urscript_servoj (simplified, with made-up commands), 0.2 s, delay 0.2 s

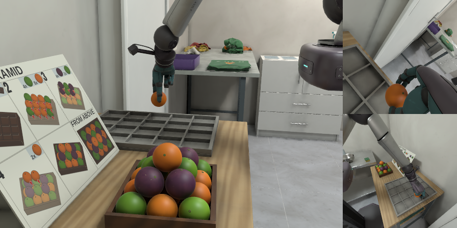R joints 18 58 1 89 107 -32 -61, 576 -254 934, 0 0 -100, 29 -96 0, 48, tips 15 15 124, 24 77 125, 6 77 125, -10 40 59, -21 40 53. Torso joints 830. Base. Camera 306 929 1205, 18 -95 -27, -98 -19 1
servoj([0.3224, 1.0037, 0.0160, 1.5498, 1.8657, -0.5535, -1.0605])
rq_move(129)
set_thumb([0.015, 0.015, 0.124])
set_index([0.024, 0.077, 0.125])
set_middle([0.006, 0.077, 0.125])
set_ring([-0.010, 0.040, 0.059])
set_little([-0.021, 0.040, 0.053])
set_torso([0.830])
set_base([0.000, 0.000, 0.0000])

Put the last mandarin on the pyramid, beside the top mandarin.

servoj([0.3419, 0.9559, 0.0440, 1.5647, 1.8972, -0.5800, -1.1160])
rq_move(168)
set_thumb([0.015, 0.026, 0.123])
set_index([0.023, 0.072, 0.125])
set_middle([0.006, 0.072, 0.124])
set_ring([-0.011, 0.041, 0.057])
set_little([-0.021, 0.041, 0.052])
